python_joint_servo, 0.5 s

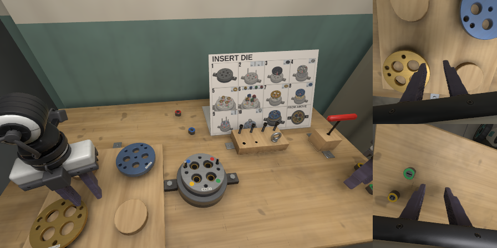R joints 111 77 -124 95 -86 76 -2, 420 -475 43, 0 1 -100, -31 95 1, 42. L joints 105 65 -112 131 -91 80 -92, 339 256 70, 0 0 -100, 40 -92 0, 38. Torso joints 384. Base. Camera 153 3 500, 73 3 -68, 3 -100 0
right.servo_j([1.943, 1.345, -2.165, 1.658, -1.499, 1.329, -0.035])
right.gripper.move(0.042)
left.servo_j([1.834, 1.138, -1.949, 2.285, -1.581, 1.393, -1.599])
left.gripper.move(0.038)
torso.move(0.384)
base.move(0.000, 0.000, 0.000)

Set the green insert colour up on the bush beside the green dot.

right.servo_j([1.901, 1.377, -2.146, 1.474, -1.481, 1.329, 0.026])
left.servo_j([1.834, 1.137, -1.949, 2.285, -1.581, 1.393, -1.599])
